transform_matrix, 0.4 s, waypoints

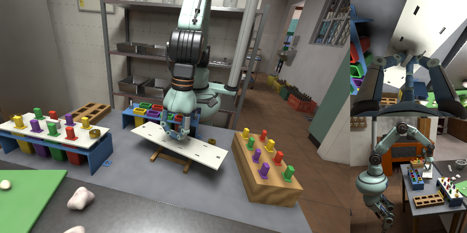R 521 67 97, 1 0 -100, 97 -23 1, 6, tips 0 -16 146, 5 6 144, -6 6 143. Base. Camera 947 177 383, -86 -24 -45, -31 95 8
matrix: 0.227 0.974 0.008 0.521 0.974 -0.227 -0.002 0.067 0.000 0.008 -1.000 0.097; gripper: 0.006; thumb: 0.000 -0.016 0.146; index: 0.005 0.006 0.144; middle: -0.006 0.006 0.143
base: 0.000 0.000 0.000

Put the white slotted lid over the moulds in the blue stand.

matrix: 0.092 0.996 -0.006 0.457 0.996 -0.092 0.009 0.019 0.009 -0.006 -1.000 0.145; gripper: 0.000; thumb: 0.000 0.003 0.135; index: -0.011 -0.007 0.131; middle: 0.008 -0.005 0.132
